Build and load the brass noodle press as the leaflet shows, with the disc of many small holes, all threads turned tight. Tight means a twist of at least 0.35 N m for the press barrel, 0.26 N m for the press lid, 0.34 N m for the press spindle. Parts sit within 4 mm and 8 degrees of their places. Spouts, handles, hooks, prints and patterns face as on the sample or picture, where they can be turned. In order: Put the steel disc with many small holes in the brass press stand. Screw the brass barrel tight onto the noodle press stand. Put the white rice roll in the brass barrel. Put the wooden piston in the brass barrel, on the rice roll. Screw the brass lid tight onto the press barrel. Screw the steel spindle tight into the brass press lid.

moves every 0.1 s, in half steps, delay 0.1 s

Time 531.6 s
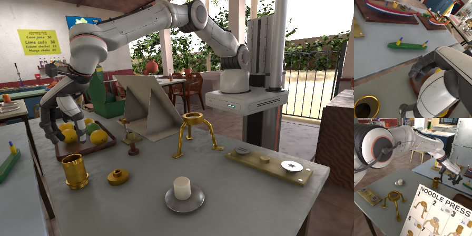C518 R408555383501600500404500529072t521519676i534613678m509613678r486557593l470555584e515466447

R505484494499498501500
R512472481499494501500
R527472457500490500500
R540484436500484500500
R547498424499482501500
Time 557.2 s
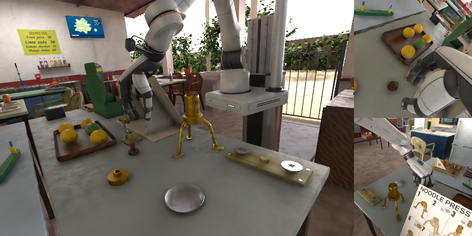C518 R460547399502600501420501560042t522535677i534597678m509598678r486558594l470556585e542435458

R462570517
R486548515
R499524510
hold
hold
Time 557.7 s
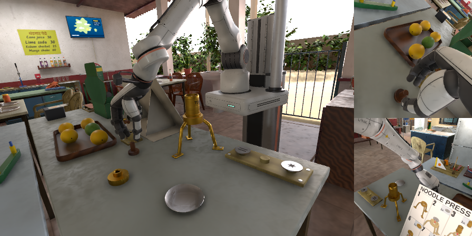C518 R450564402501600500420501560042t522535677i534597678m509598678r486558594l470556585e534442454

hold
hold
hold
R502512504499498501500t500507500i500494500m500494500
R502524504
R502528504t500507500i500493500m500494500
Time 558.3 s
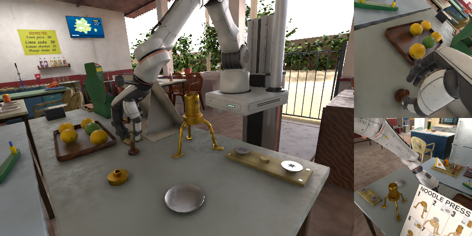C518 R450566403500600500420500559035t522538677i534594679m509594678r486558594l470556585e534442454

R501524501t500506500i500493500m500494500
R501520501t499506500i500493500m500494500
R500514503t499506499i500493499m500494499
R500506503t500506499i500493499m500494499
Rt500506500i500494500m500495500
